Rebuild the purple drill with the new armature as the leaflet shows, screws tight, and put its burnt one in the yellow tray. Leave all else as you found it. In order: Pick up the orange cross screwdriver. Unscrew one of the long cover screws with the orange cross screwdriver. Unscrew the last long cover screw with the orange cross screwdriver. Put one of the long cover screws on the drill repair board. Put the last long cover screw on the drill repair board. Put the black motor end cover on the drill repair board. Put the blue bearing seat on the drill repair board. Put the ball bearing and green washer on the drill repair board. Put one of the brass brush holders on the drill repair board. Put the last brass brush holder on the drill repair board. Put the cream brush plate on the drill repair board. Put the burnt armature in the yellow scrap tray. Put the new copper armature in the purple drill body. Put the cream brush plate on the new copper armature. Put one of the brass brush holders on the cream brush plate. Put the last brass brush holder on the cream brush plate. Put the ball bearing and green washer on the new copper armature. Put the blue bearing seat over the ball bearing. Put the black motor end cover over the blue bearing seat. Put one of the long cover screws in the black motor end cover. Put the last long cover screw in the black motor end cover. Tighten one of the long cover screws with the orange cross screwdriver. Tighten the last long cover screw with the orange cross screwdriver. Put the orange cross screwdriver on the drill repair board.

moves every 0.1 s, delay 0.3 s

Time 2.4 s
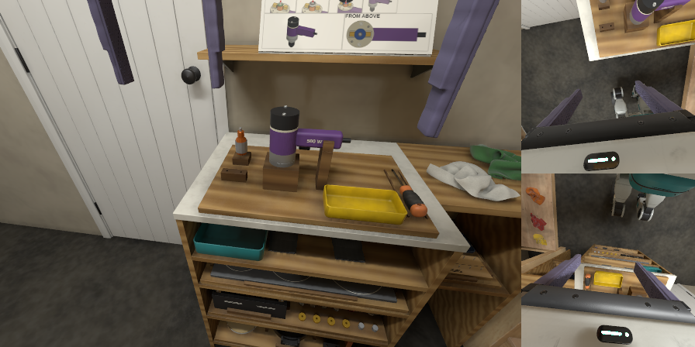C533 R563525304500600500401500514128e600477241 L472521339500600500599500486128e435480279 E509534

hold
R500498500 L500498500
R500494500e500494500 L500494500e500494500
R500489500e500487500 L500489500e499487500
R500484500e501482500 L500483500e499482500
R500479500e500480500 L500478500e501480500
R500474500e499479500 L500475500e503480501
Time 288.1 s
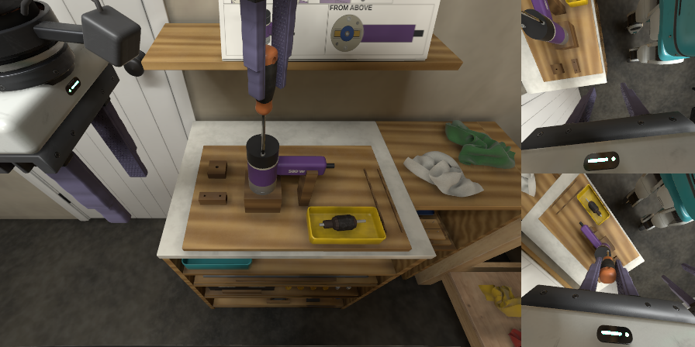C551 R507551329500600500415500447032e571489290 L461568294500600500501500400060e389517278 E500552

R497501501500558500500e490489490
R497501502500558500500e492493494
R497501502500557499500
R498501503500557499500e496500500
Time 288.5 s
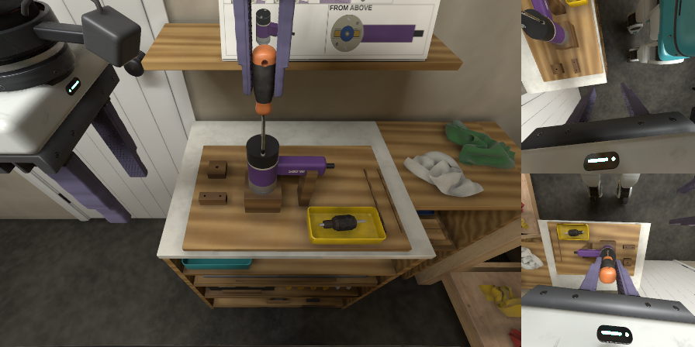C551 R505551329499600500406500533032e567483286 L461568294500600500501500400060e389517278 E500552

R499500502500553500500e499502502
R500496502500533500500e501503502
R500492500500507500500e501503503
R501493499500477500500e504505505
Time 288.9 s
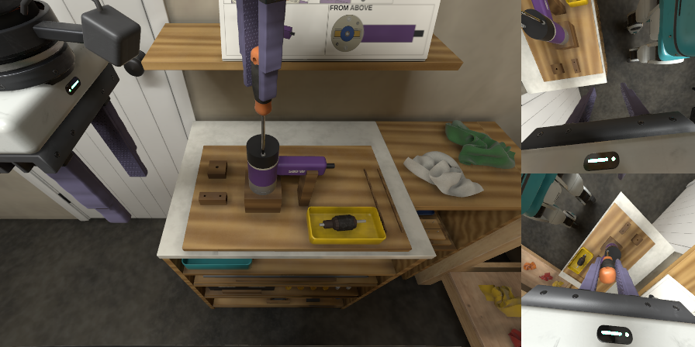C551 R504551329500600500464500593032e565483285 L461568294500600500501500400060e390517278 E500552

R501498498500453500500e507508507
R503500497500444500500
R503500498500443500500
R503500499500443500500e506509506
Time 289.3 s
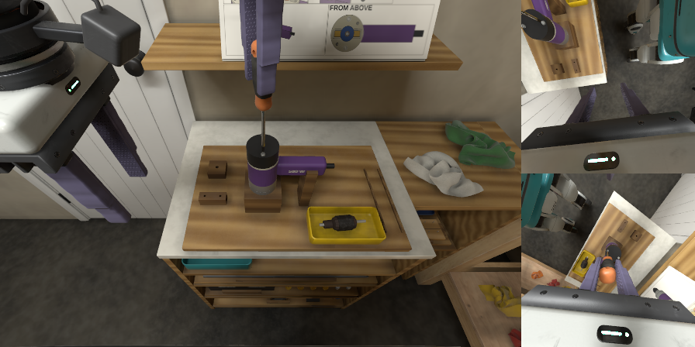C551 R504549329500600500439500579032e567486288 L461568294500600500501500400060e389517278 E500552

R503500499500443500500e504505503
R503499499500443499500
R503499501500443499500e504510506
R503500502500443500500
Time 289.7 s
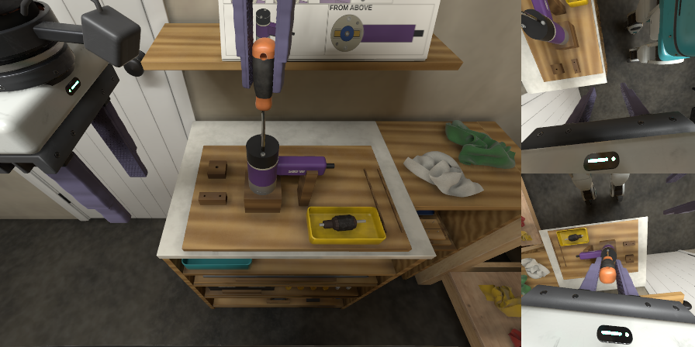C551 R506549328499600500400499503032e570490291 L461568294500600500501500400060e389517277 E500552

R503500502500443500500e504510506
R502500503500443500500
R501500503500443500500e501510506
R501500503500443500500
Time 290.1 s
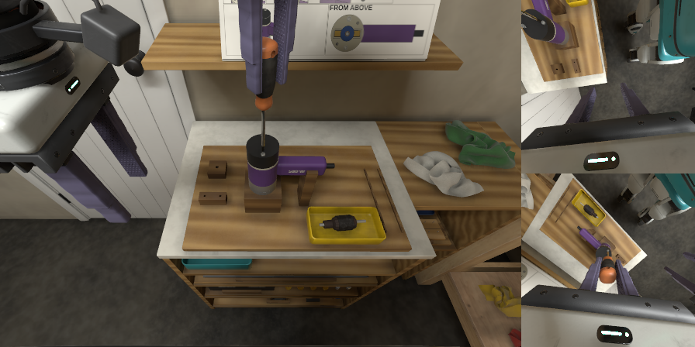C551 R507548329500600500434500425032e572494294 L461568294500600500501500400060e389517277 E500552

R500500503501443500500e499509505
R499500503500442500500
R498500503500442500500e496508504
R497500503501443500500
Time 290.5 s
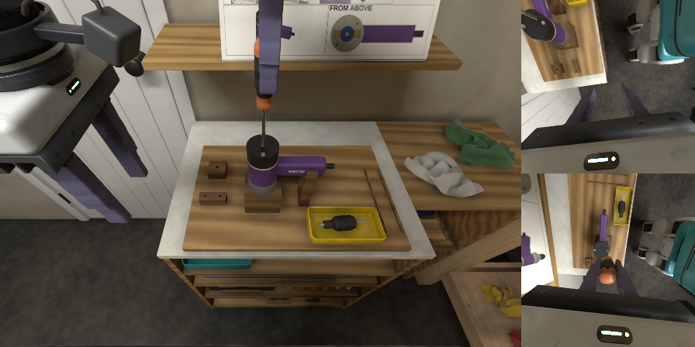C551 R507549330500600500516500401032e572499296 L461568294500600500501500400060e389517277 E500552

R498499502501443500500e497506503
R497500501500443500500e497500500
R497500501500443500500e497498499
R496500500500442500500
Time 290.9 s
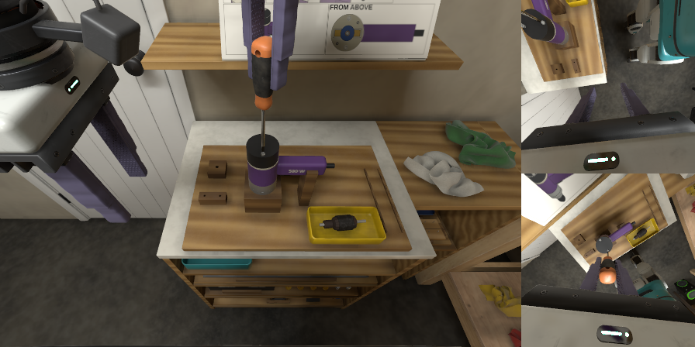C551 R507548332500600500587500451032e570502298 L461568294500600500501500400060e389517277 E500552

R496500499500446500500e497505503
R498500500500467500500e499501501
hold
hold
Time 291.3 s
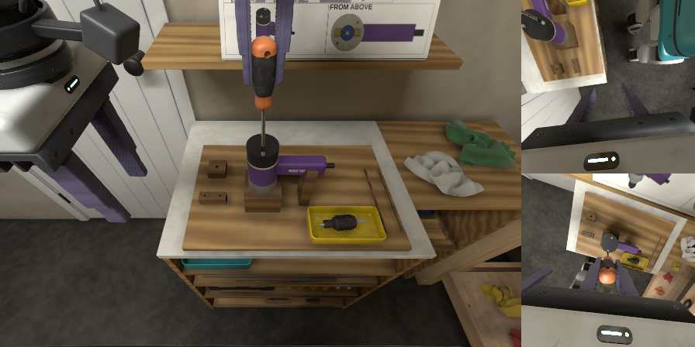C551 R505549332500600500594500534032e569503299 L461568294500600500501500400060e389517277 E500552

R500500500500500500500
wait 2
R501503500
R501507500500504500500
R502506500500523500500
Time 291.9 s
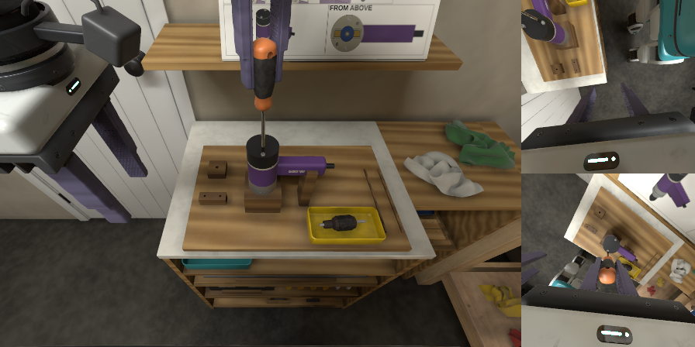C551 R505549332500600500590500543032e569504299 L461568294500600500501500400060e389517278 E500552

R503502500500544500500
R504500500499553500500e503493496
R503500499499554500500e502490495
R503500498500554499500
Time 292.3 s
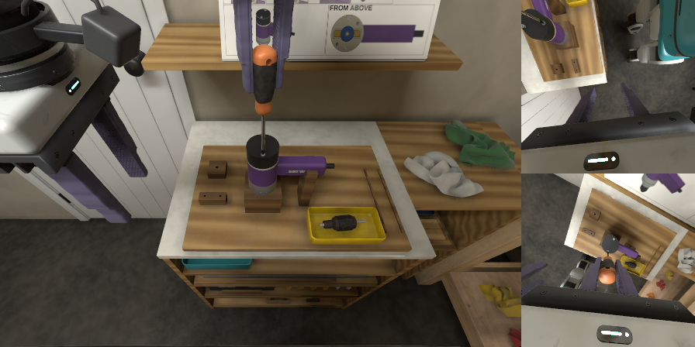C551 R506551332500600500600500509032e570504299 L461568294500600500501500400060e389517277 E500552

R502500498500554499500e502492496
R502501498499554500500
R502501498499554500500e502491495
R501501497500555499500
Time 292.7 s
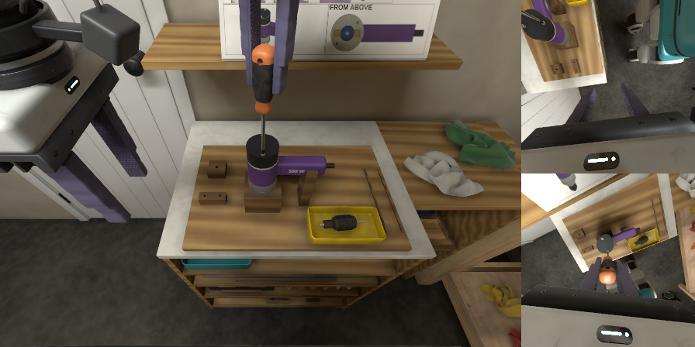C551 R507551331500600500573500432032e572500297 L461568294500600500501500400060e389517278 E500552

R500501497500555499500e501490493
R500501497500554500500
R500501497500551500500e500490494
R500501499499532500500
